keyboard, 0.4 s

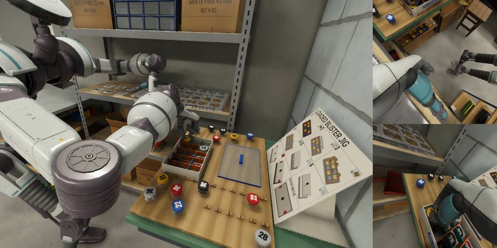R 22 443 776, -2 100 4, 90 0 44, 4, tips 21 40 154, 24 73 155, 9 54 85. L -280 368 1078, -73 67 13, -52 -67 52, 119, tips 21 14 152, 30 -130 154, 6 -130 154. Base. Camera 1352, 2 44 90, 100 -4 0

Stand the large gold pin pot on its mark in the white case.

R> z4 thumb 0 -4 1 index 0 6 0 middle -1 0 4
